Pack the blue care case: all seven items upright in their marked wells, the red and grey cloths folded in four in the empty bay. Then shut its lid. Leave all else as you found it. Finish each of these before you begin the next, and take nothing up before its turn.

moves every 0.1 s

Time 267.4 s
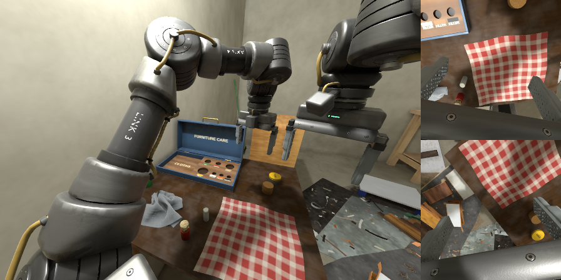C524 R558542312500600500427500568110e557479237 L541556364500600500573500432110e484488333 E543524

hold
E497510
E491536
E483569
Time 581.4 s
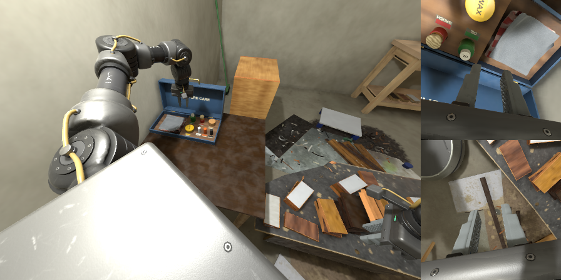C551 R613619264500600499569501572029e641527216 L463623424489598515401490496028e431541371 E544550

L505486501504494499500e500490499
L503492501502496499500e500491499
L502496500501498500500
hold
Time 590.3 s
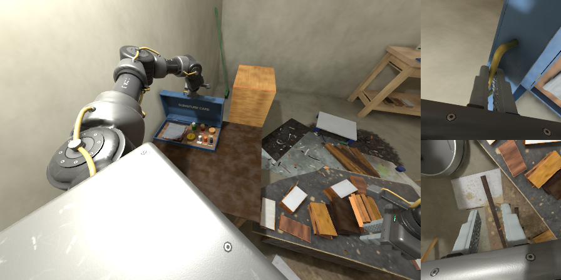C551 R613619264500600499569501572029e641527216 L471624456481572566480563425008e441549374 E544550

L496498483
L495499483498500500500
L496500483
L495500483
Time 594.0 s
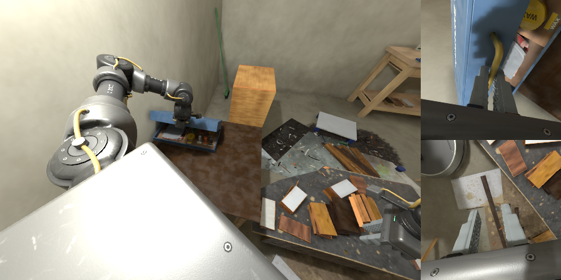C551 R613620264500600499569501572029e641527216 L459642406478581555479551417008e423553369 E544550

L496518485497500501500
L496518487498500501500
L496518487498500501500
L496518488498500501500
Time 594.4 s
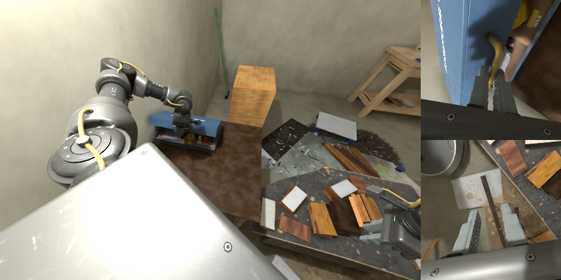C550 R613620264500600499569500572029e641527216 L457649401477582552479548415008e424556369 E544550

L496519488497500502500
L496520489
L497520490498501501500e506506502
L497521491498501501500
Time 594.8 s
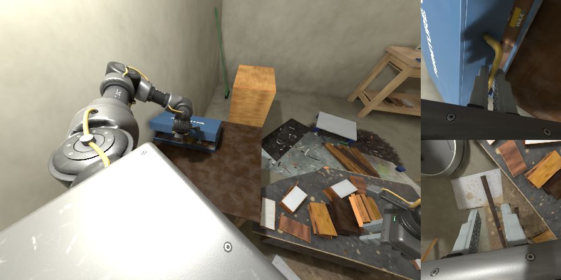C551 R613619264500600499569500572029e641527216 L456657396476583550479545414008e425559369 E544550

L497520491497501501500
L497521492
L498521493498500502500
L498520494498500502500
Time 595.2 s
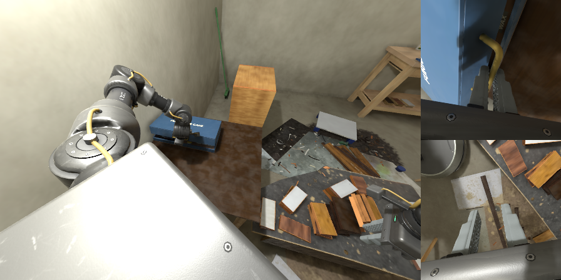C551 R613619264500600499569500572029e641527216 L455665393476585547478543412008e428563370 E544550

L498519495
L499518496498501501500
L499515497498501501500
L499511498
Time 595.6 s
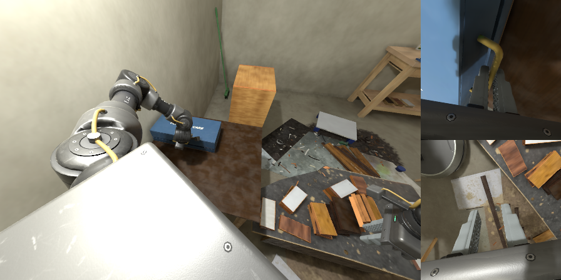C551 R613619264500600499569500572029e641527216 L455672391475586545478540411008e430566370 E544550

L499509498
L499506499
L500502499
L500502499499501501500
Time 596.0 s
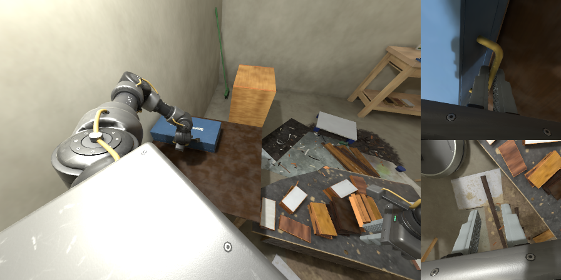C550 R613619264500600499569500572029e641527216 L455675391475586545478540411008e430568370 E544550

hold
hold
L499501498499500501511
hold
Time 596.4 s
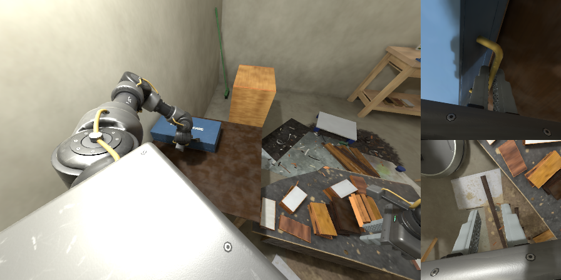C551 R613619264500600499569500572029e641527216 L455675391475586544478540411008e431568370 E544550

hold
L500500499500501500500
hold
hold
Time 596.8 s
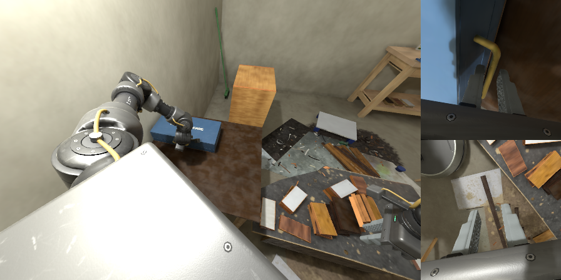C551 R613619264500600499569500572029e641527216 L455675390475586544477539411019e431568370 E544550

hold
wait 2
L501497499
L502494497
L503489495
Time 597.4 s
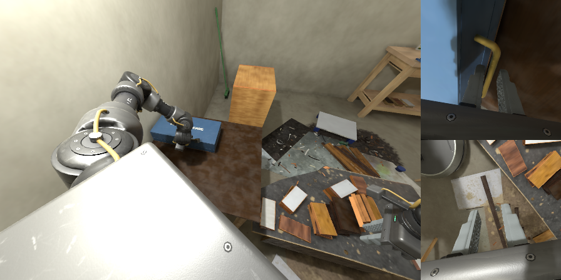C551 R613619264500600499569500572029e641527216 L455674390475586544477539411019e431568370 E544550

L504485492500500500504
L506479489e505490503
L508474486500500500509
L510472485
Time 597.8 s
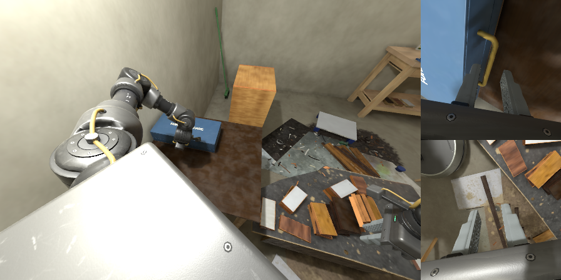C551 R613619264500600499569501572029e641527216 L457666386475586544477539411030e432564371 E544550

L511473484500500500506
L514476482498501498500e513485505
L517479479495502497507e511483505
L519482478493502496500e509481505
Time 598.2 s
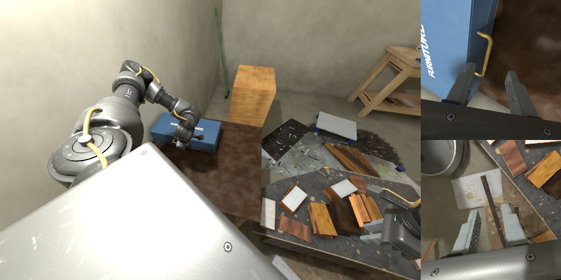C551 R613619264500600499569501572029e641527216 L462656379478588542477537410043e435559372 E544550

L520483477492502495506e510481504
Re499500500 L521484477493502495500e509482503
L521484478493503495506e506485502
L522483478493503495500e506486502
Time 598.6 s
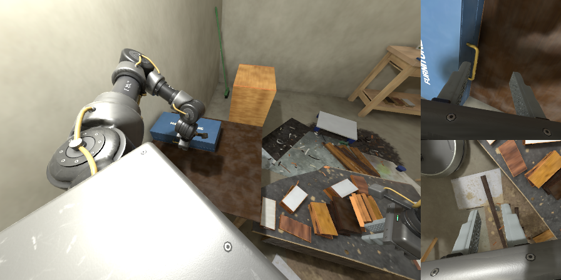C551 R613618264500600499569500572029e640526216 L471649370486593534476530408055e439551374 E544550

L520485478493502495504e504491502
L518486481494502496500e504494500
L514489484495502497500e505493501
L510492489497501498500e504492501
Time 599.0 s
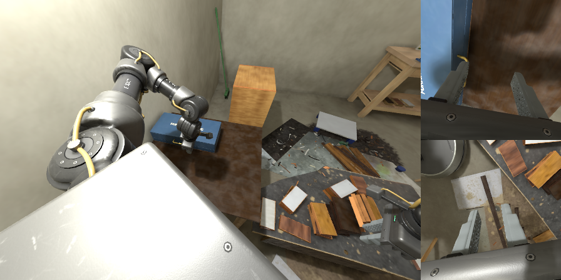C551 R613619264500600499569501572029e641527216 L478644362492596527474524406059e441549374 E544550

Re500500500 L506495493498501498500e503492500
hold
hold
hold
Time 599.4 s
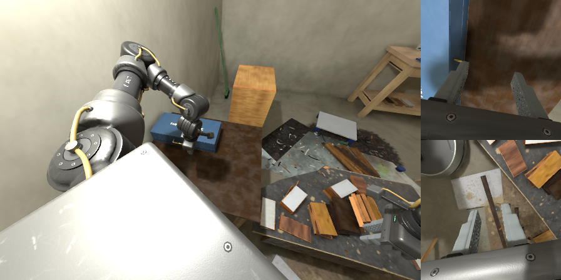C551 R613619264500600499569500572029e641527216 L479643361494597525474523406059e442546374 E544550

hold
hold
hold
hold
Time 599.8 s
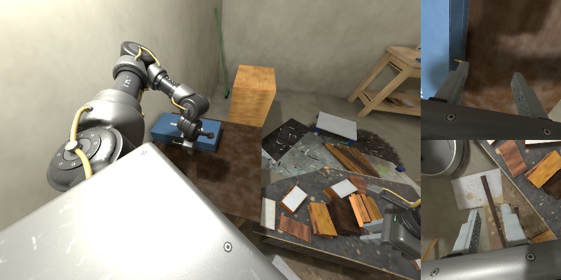C551 R613619264500600499569500572029e641527216 L479643361494597525474523406059e442547374 E544550

hold
hold
hold
hold
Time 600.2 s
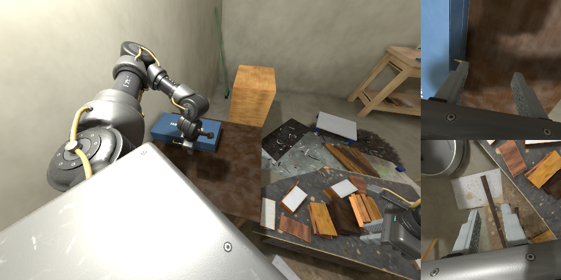C551 R613619264500600499569500572029e641527216 L479643361494597525474523406059e442547374 E544550

done
